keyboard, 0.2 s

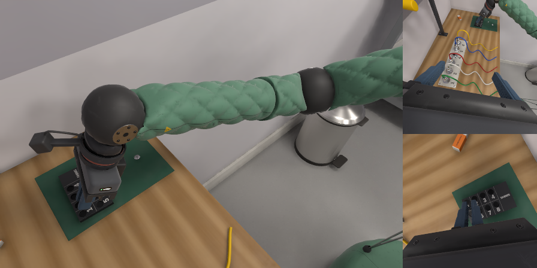R -202 485 245, -41 89 -20, -43 0 90, 9. L 158 266 -156, -56 64 52, 74 11 67, 110. Camera 527, 2 76 64, 100 -3 0

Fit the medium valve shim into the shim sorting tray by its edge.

R> a7 f9 s11 x1 L> d1
